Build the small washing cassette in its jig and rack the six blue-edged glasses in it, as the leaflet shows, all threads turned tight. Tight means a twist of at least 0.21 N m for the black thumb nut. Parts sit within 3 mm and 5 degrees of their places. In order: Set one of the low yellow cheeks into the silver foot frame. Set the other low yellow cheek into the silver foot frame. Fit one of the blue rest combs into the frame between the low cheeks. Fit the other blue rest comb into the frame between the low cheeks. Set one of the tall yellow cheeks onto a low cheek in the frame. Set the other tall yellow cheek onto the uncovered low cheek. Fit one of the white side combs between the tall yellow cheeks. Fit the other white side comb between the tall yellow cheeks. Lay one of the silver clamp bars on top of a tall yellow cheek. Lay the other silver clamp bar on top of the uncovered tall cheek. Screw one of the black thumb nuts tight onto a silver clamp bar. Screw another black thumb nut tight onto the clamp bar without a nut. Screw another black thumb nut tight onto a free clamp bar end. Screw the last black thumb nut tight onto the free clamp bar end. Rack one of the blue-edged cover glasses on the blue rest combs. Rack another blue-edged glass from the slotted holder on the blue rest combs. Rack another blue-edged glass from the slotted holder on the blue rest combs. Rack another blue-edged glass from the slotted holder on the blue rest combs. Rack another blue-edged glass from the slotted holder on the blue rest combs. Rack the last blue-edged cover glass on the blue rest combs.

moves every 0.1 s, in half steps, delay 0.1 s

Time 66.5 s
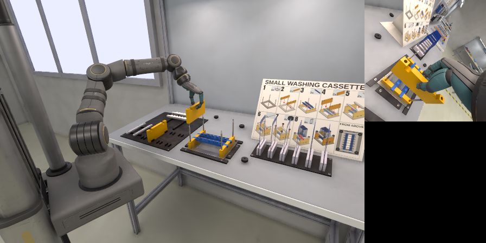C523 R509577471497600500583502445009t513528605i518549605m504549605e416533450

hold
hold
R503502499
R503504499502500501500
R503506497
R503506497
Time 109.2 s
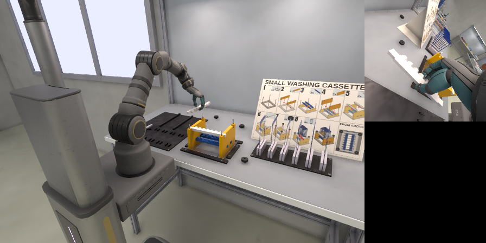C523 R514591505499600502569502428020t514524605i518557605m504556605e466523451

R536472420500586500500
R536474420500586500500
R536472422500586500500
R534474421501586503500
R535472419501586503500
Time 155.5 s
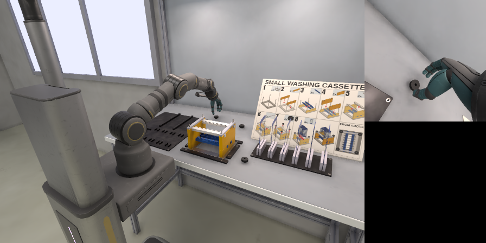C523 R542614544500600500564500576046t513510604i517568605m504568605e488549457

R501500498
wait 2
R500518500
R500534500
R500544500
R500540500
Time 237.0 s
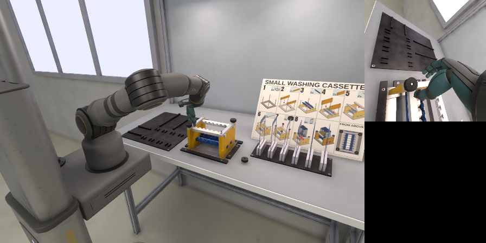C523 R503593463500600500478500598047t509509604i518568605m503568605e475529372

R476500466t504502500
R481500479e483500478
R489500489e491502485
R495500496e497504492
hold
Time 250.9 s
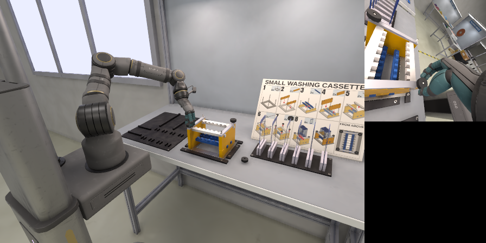C523 R500593457500600500530500405024t503519605i519554603m506558604e418523458

Rt507492500i499517502
Rt505497500i500507501m498505501
Rt503500500i500499500m499499500
Rt502501500i500496500m499497500
Rm500498500
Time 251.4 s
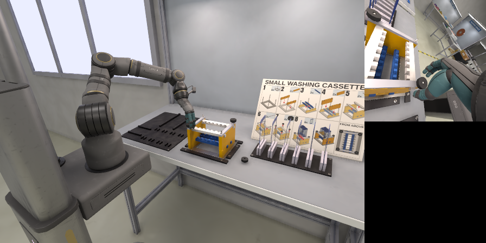C523 R500593457500600500530500405047t512510604i518569605m504569605e418523458

hold
R501488498500498500500
R503466499500492500500
R503452497502476501500
R508452497502454501500
R509464495500436500500
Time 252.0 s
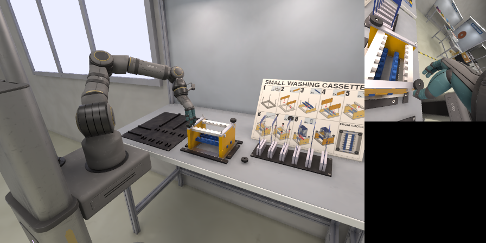C523 R500588457500600500536500407045t512510604i518568605m504568605e417521457

R511476494500424500500
R512484492500418500500
R512490492500416500500
R512492492500414500500
R511494494500414500500
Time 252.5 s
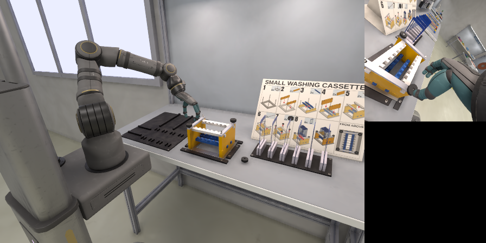C523 R502584456500600500577500436045t512510604i518568605m504568605e411512447

R511496494500414500500
R511496494500416500500
R511498494500416500500
R514498493500416500500
R514498493501414498500
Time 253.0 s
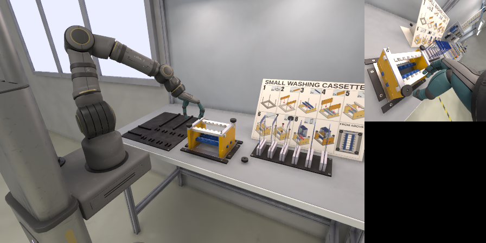C523 R504583455500600500599500487045t512510604i518568605m504568605e413500432

R513498495501414498500
R511502494500418500500
R512506492499426502500
R513508490497432501500
R519504486498432499500
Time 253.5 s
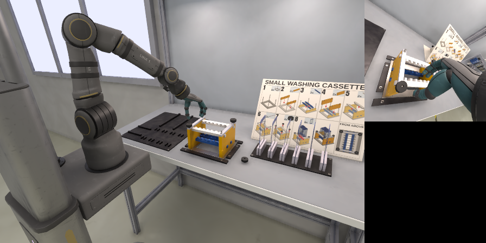C523 R506582454499600501591500540045t512510604i518568605m504568605e425493411

R526500485498430499500
R548494475501428498500
R579488458503426499500
R611484439503430497500
R638480422502434496500
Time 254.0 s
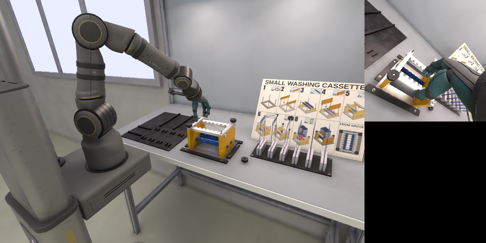C523 R514582449499600500564501577045t512510604i518568605m504568605e436493405

R651482410501440498500
R658486404501444498500
R651512406500450500500
R636552415498456499500
R604600436498466499500
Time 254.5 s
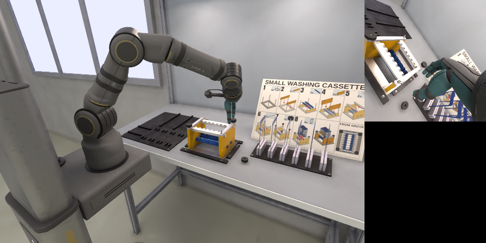C523 R542580433499600501530499596045t512510604i518568605m504568605e462505395

R567640461
R533654479499490497500
R514646493
R503618499
R500584500
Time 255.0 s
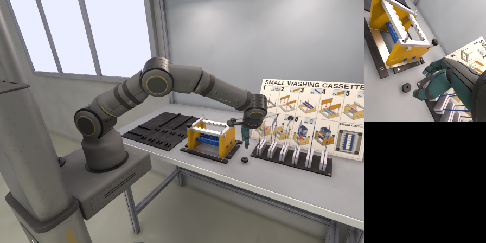C523 R553605425500600500518500598045t512510604i518568605m504568605e480526391

R499550502
R499528502500500500500
hold
hold
hold
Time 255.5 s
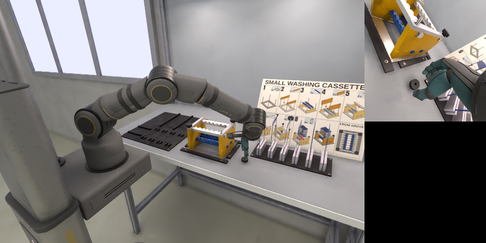C523 R553614426500600500518500598045t512510604i518568605m504568605e483531390

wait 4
R497500501
hold
hold
R499498502
hold
hold
R499518502
R499536502
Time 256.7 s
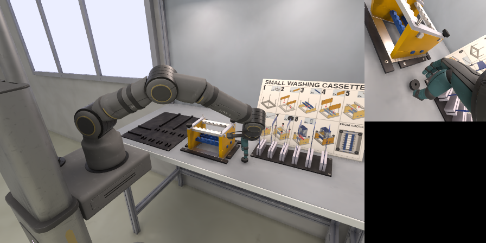C523 R553614426500600500518500598045t512510604i518568605m504568605e483531390

R499546502
R501542503
R501528503
hold
R500506500
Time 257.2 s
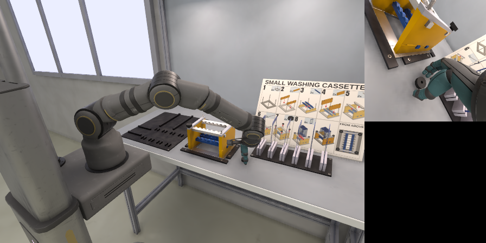C523 R553621426500600500518500598045t512510604i518568605m504568605e485535390

hold
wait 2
Rt501506500i500494500m500494500
Rt503517500i500488500m500488500
Rm500489500
Ri500493500
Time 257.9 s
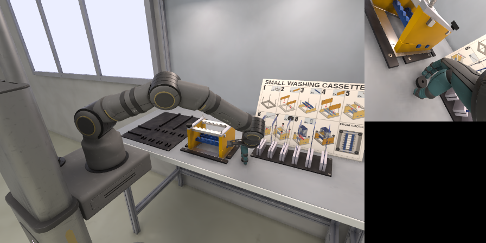C523 R553622426500600500518500598034t513516605i518562605m504563605e485536390

Rt501506500i500496500
Rt500509499i500494500m499496500
Rt500513498i500492500m499495500
Rt500515496i500490498m499493499
Rt500516495i499489497m500492498
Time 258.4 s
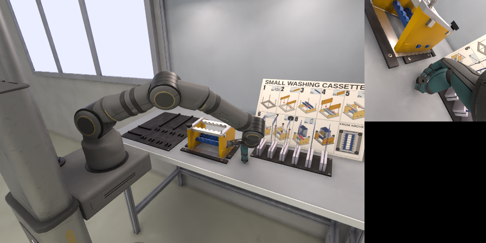C523 R553622426500600500518500598021t515524606i518557606m503557606e485535390

Ri499490497m501492497
Rt499515496i499492497m502492496
hold
hold
hold
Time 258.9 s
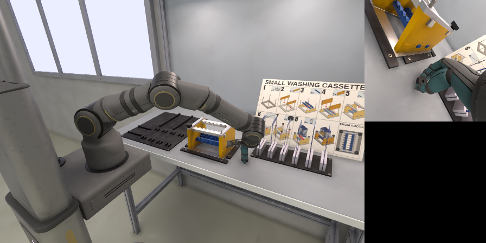C523 R553622426500600500518500598020t514524606i518556606m504556605e485536390

R499474502
R499450502
R499438502
R500444500
R500462500
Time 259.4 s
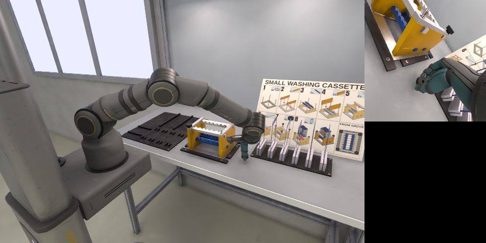C523 R553617426500600500518500598020t514524606i518556605m504556605e484532390

hold
hold
hold
hold
R501476503
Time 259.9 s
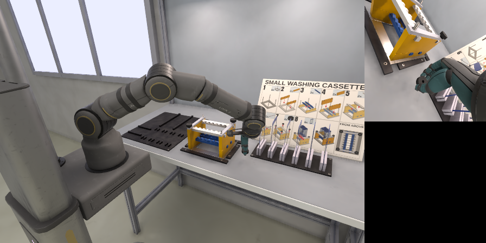C523 R553612426500600500518500598020t514524606i518556605m504556605e482530390

R499450502500498500500
R491416505500486500500
R479394508500472500500
R466396514500454500500
R455412520500438500500
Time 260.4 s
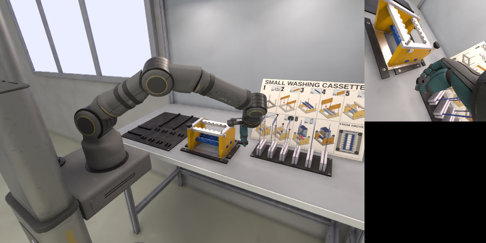C523 R552600427500600500510500600020t514524606i518556605m504556605e480525391

R448436521500428500500
R444454524500424500500
R445466522499424502500
R444472524499424502500
R445476522499424502500
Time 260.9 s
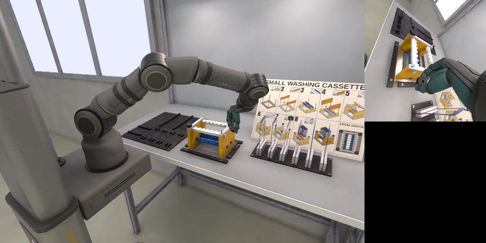C523 R542588431501600500464500593020t514524606i518556605m504556605e479523394

R447480523499428502500
R453486519500436500500
R462492517500446500500
R474504511500464500500
R486512507
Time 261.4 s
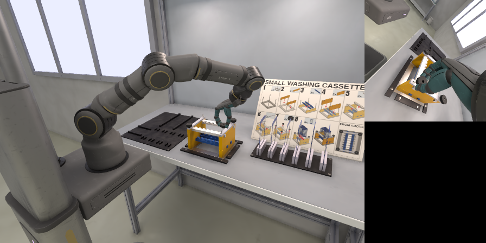C523 R533585434501600500427500569020t514524606i518556605m504556605e480523398

R495516502
R499512502499498502500
hold
hold
hold
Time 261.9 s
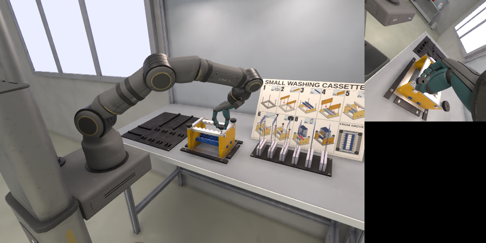C523 R531588435500600500423500564020t514524606i518556605m504556605e480524399

R500500500
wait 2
R500502500
R498506499
R497508501
R497508501
R498506499
R499504497
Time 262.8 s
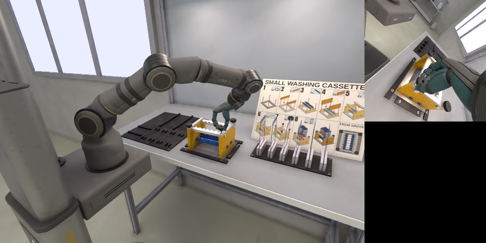C523 R531589435500600500424500564020t514524606i518556605m504556605e481524399

R502502496
R503502499
R504502502
R502502505
R500502504
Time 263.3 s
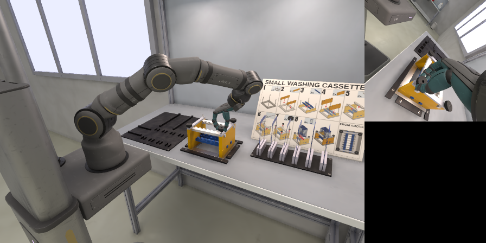C523 R531589434500600500424500564020t514524606i518556605m504556605e481525399

R498502504
R497504501
hold
hold
hold
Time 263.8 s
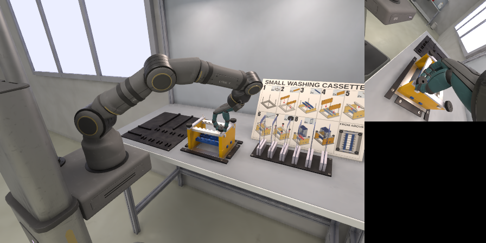C523 R531590435500600500424500564020t513523606i518556605m504555605e481525399

R500504500
R500510500
R500512500
R500512500500508500500
R500506500500544500500
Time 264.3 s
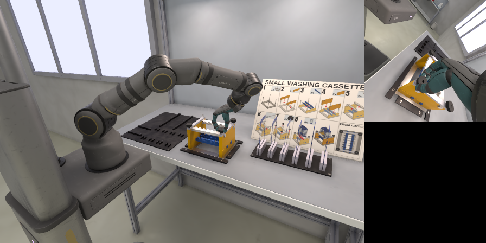C523 R531591435500600500424500564020t513523606i518556605m504556605e481525399

R499502502501586498500
R497500501500620500500t499507497i500499500m499499500
R497500501500630500500t500510496
R498500499502602501500t500513494m499498500
R500500500t502517493m499496499
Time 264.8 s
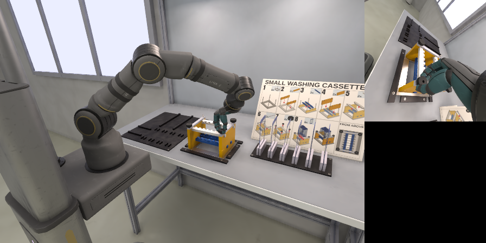C523 R531592435500600500465500594021t512523605i518556606m503557606e473515393

Rt502519493i499497499m500494498
R501500503500508500500t503521494i499495499m501492497
hold
hold
Rt499501500i500498500m501498500
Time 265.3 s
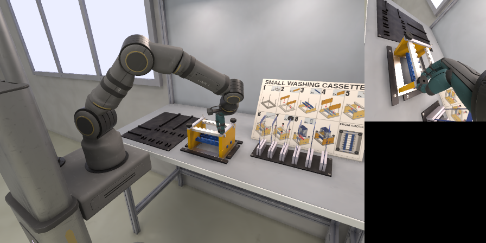C523 R531592435500600500491500600019t513526604i518558606m503558606e468510392

R499500506t499500500i500499500m500499500
R491500522t500500499i500501500m499500500
R484500539t500500499m499501500
R480500548t500501499i500503500m500503500
R480500548t501503499i500503500m500504500
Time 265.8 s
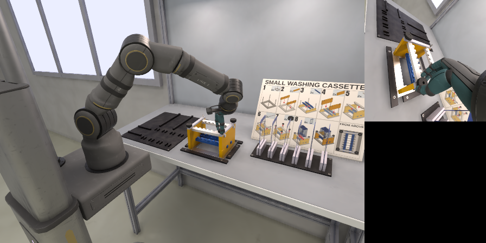C523 R530592436500600500491500600027t511519605i518559606m502558606e468510393

R487500545t501504499i500506500m500506500
R499500543t500502498i500509499m501509499
R514500534i500507499m501506499
R524500525t495500499i500503499
R531500513t493501500
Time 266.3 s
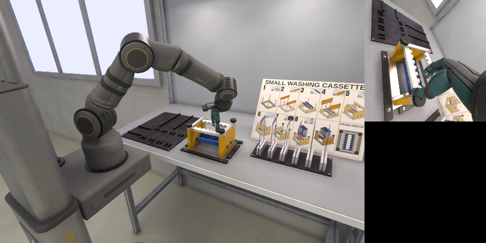C523 R528592444500600500491500600045t518511604i518568605m503568605e468509396

R536500502t490500500
R533500488t488497500
R528502475t488494500
R516502468t491490500
R504502465t495488500
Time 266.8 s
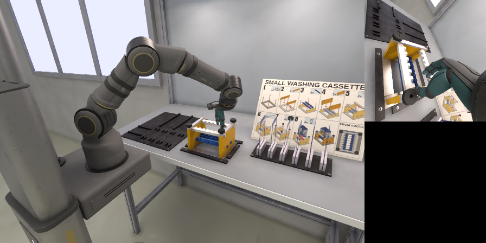C523 R533592445500600500491500600037t511519603i518568605m503568605e471512396

R489502469t500488501
R479500478t503492501
R472500490t505499501
R471500501t506502501
R474500511t506504500
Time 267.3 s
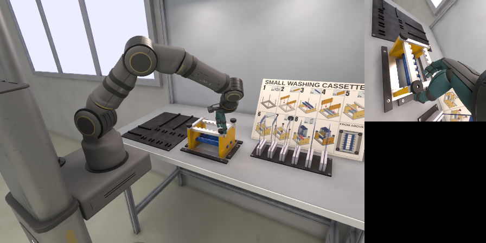C523 R531592440500600500491500600050t507505604i518568605m503568605e470511394

R478500521t507506500
R487500529t506508500
R498500534t505510500
R510500533t502511500
R521500526t499512500
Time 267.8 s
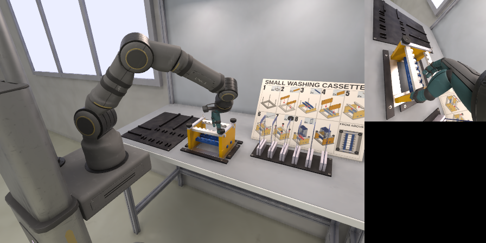C523 R528592442500600500491500600052t517504604i518568605m503568605e468509395

R530500517t495511500
R535500504
R533502490t491502500
R526502479t490497500
R517502470t491493500
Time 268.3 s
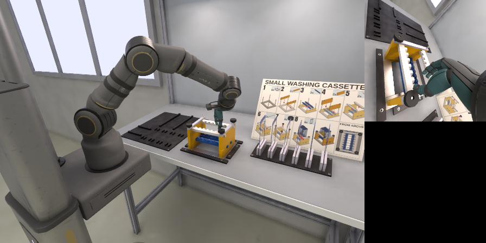C523 R532592446500600500491500600035t518521604i518568605m503568605e471512397

R504502465t493490501
R492502468t497487501
R478502475t501485501
R471502487t504486501
R468500499t508490501
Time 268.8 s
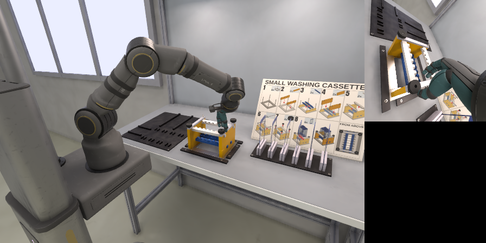C523 R533592440500600500491500600042t504514604i518568605m503568605e470512395

R471500512t509495501
R478500521t509500501
R490500528t507504500
R500500530t504506500
R512500529t502509500
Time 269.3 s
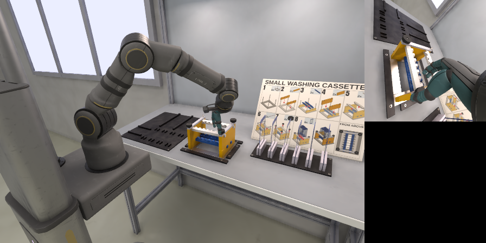C523 R528592442500600500491500600055t514501604i518568605m503568605e468509395

R520500524t499511500
R532500518t496512500
R537500509t492512500
R544500495t489509500
R543502477t487503500
